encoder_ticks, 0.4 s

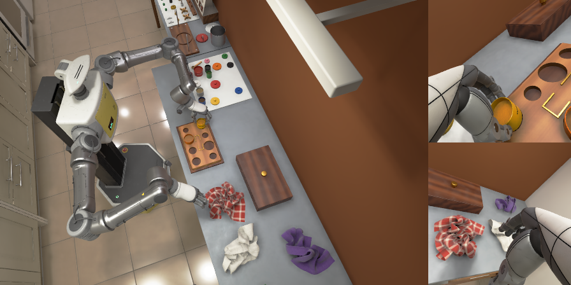R joints 46 93 -25 101 -102 78 -141, 577 -458 1116, 0 0 -100, 97 -26 0, 104, tips 9 -10 133, 25 112 135, 7 113 135, -11 113 131. L joints 66 47 -61 111 -132 78 -102, 593 57 913, -1 -15 -99, -100 1 1, 44, tips 13 -20 134, 25 -80 135, 7 -80 135, -11 -47 60. Torso joints 691. Base. Camera 723 -833 2366, -3 46 -89, 100 1 -3
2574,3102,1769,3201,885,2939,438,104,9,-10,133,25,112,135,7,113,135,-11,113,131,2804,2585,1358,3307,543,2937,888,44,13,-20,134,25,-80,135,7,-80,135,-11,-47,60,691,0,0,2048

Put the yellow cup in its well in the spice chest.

2574,3102,1769,3201,885,2939,438,104,9,-10,133,25,112,135,7,113,135,-11,113,131,2833,2550,1324,3289,526,2995,882,29,14,-37,131,24,-72,134,7,-72,133,-11,-47,60,691,0,0,2048
